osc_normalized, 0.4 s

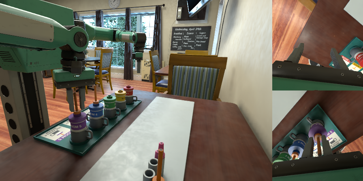R 443 -182 131, -3 1 -100, -53 -85 1, 22. L 417 432 161, 0 0 -100, 38 -93 0, 72. Base. Camera 791 -539 326, -36 89 -28, 93 38 2

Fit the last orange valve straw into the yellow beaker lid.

[0.011, -0.008, 0.407, 0.000, 0.000, 0.000, 0.61, 0.000, 0.000, 0.000, 0.000, 0.000, 0.000, -0.31, 0.000, 0.000, 0.000]
